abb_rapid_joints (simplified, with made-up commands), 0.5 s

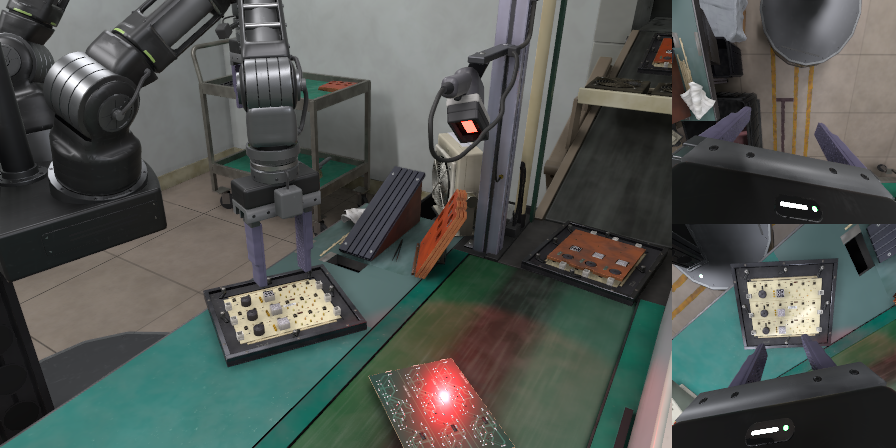R joints -12 56 -109 129 -116 -64 156, 166 -523 114, 0 0 -100, 99 -17 0, 60. L joints -36 35 -1 94 -18 64 45, 459 -54 210, 0 0 -100, 0 100 0, 110. Torso joints 457. Camera -230 -1083 526, 60 67 -45, 74 -67 -2
T_ROB_R: MoveAbsJ [-11.6,55.6,-108.9,129.2,-116.4,-64.1,155.8], v10, fine, tool0;
T_ROB_R: g_MoveTo 60.4;
T_ROB_L: MoveAbsJ [-36.1,35.1,-0.6,93.8,-17.7,64.2,45.2], v10, fine, tool0;
T_ROB_L: g_MoveTo 110.0;
Set_torso [457.3];

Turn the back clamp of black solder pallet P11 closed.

Stop;
